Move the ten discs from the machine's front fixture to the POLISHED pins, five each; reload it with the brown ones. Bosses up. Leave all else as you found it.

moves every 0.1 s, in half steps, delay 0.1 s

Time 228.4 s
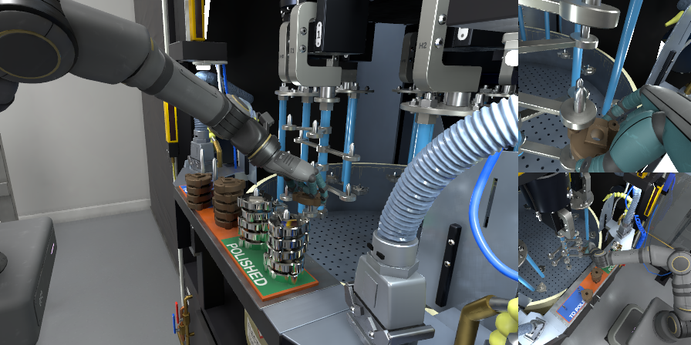C516 R525557403533584543579501438031t513510605i513569605m506538553e443490339

R506524515
R502534504
R502538501501500498500
R500530500
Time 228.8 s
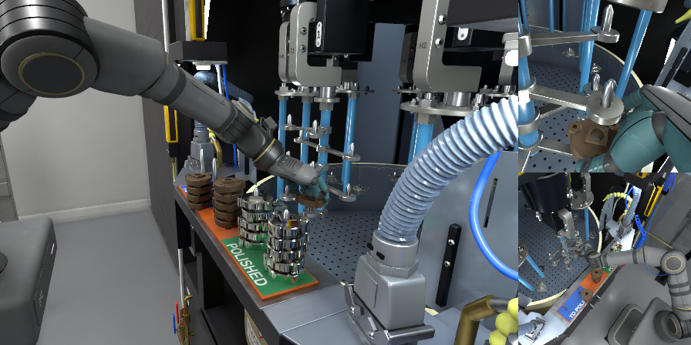C516 R527560407533584543579500438031t513510605i513569605m506538553e446494342

hold
hold
hold
hold
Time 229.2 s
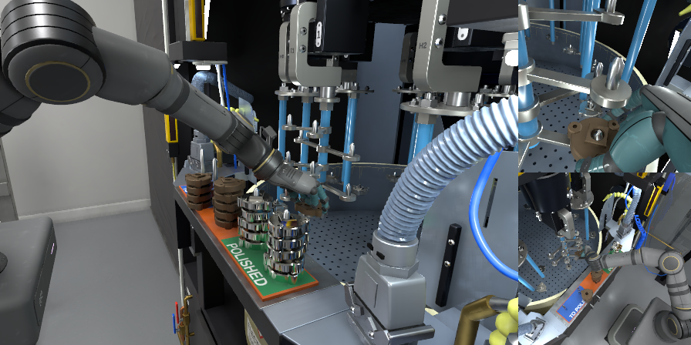C516 R527564407534584543579500438031t513510605i513569605m506538553e447495342

hold
Rt501511499i501490499
R500496497t499500500i499500500
R498486496t500499500i500501500
R498476490t500498500i500501500
R493472481t500498500i500502500
R489476470t500498500i500502500
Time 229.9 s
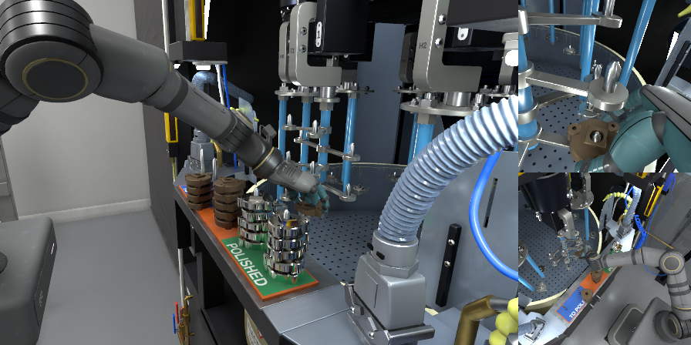C516 R526563406533584543579500438034t513507605i512571605m506538553e446494342

R485482462t500492500i500508500m500499503
R480484455t500488500i500513500m500499506
R463472451500510500500t500488499i500512499m500499506e463464469
R440456453500520500500t500493499m500500505
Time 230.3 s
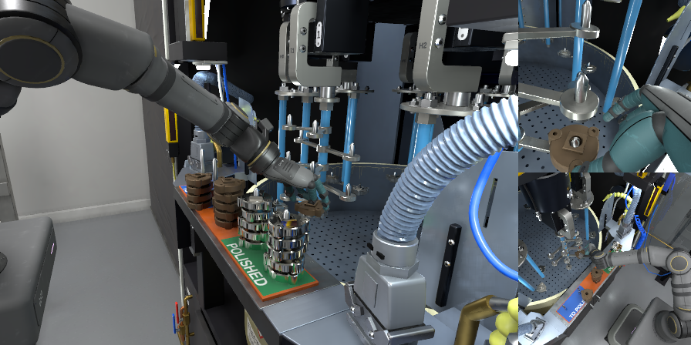C516 R524559401534584543579500438045t513500605i512579606m506537556e443490338

R422436471499534502500m500500504
R411422494499542502500
R406414513499548502500
R405414520499550502500
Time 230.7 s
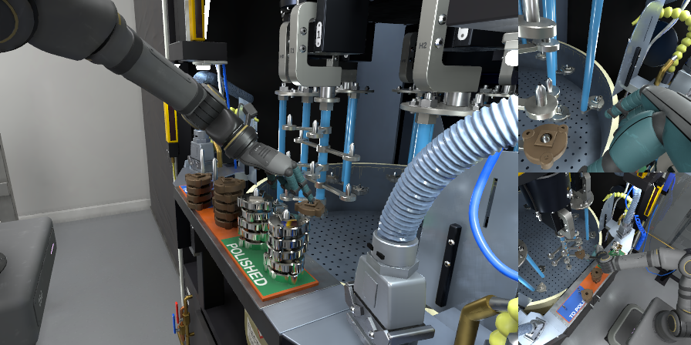C516 R514550395540584538569500427053t513494604i512582606m506536562e434481336

R403426523499550502500
R403442523499550502500e474476543
R401472522499552502500
R405498520499550502500
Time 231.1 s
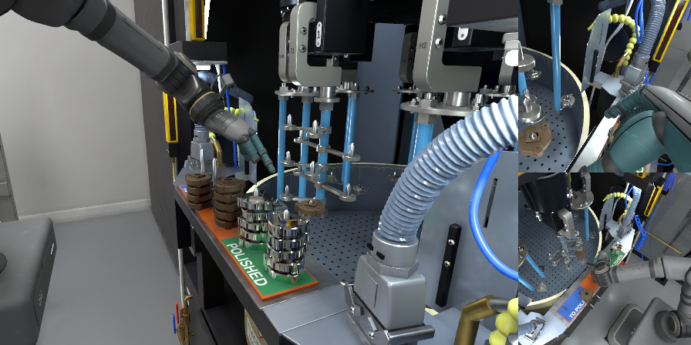C516 R500539397548584527549500413053t513493604i512582606m506536562e426474343

R418518517499544502500
R434526513500534500500
R460522508500522500500
R479512503
